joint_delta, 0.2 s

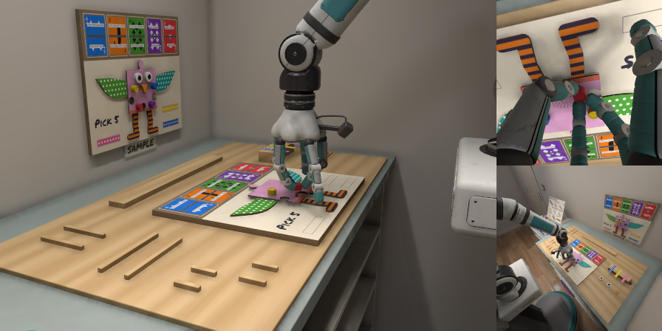R joints -4 11 130 0 40 -21, 451 30 60, 0 0 -100, 91 42 0, 14, tips 0 -15 146, 90 -29 145, 10 12 146, -8 11 146, -90 -29 145. Torso joints 642. Base. Camera 174 867 336, 40 -88 -27, -91 -42 0

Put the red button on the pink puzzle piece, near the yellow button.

R502501499500500498487t500507496i500500500m496495497r503495497l501500500 B500500500
